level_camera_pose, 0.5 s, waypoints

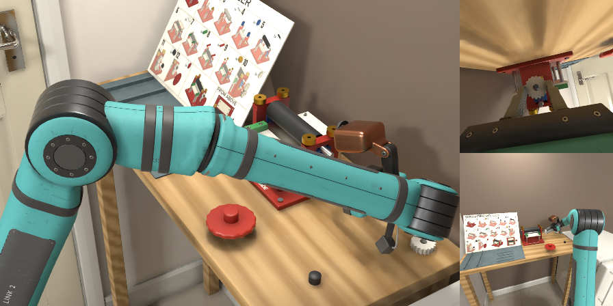R 204 772 1016, -46 37 81, -87 0 -50, 39. Base. Camera 837, 0 57 82, 100 0 0
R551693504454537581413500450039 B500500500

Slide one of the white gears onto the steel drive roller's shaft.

R551693505454537581413500450027
